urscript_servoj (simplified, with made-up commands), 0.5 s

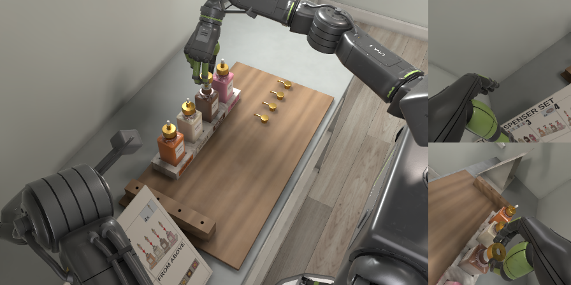R joints 93 31 -84 39 123 -94 -84, 592 -235 196, 1 1 -100, -10 99 1, 28, tips 16 26 124, 24 69 125, 6 70 125, -10 43 56, -22 42 51. L joints -12 125 36 95 112 -70 26, 467 355 411, 0 0 -100, -100 0 0, 96, tips 15 12 123, 21 -106 124, 4 -106 125, -13 -107 122, -28 -104 102. Torso joints 443. Base. Camera 158 455 920, 32 -54 -78, -86 -51 -1
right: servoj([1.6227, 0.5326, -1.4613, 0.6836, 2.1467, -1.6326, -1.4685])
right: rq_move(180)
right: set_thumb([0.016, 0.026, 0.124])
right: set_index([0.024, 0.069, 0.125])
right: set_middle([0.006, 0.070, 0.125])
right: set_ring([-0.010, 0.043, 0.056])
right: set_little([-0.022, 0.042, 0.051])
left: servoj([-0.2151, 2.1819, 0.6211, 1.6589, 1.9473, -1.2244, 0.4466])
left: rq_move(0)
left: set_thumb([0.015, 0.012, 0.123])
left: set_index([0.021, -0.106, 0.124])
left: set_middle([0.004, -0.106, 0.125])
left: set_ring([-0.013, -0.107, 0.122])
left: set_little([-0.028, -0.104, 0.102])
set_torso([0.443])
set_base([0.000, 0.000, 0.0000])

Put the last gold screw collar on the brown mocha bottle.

right: servoj([1.5956, 0.5390, -1.4547, 0.6958, 2.1385, -1.6114, -1.4784])
right: rq_move(221)
right: set_thumb([0.015, 0.038, 0.122])
right: set_index([0.023, 0.063, 0.124])
right: set_middle([0.006, 0.063, 0.123])
right: set_ring([-0.010, 0.044, 0.056])
right: set_little([-0.021, 0.041, 0.051])
set_base([0.000, 0.000, 0.0002])
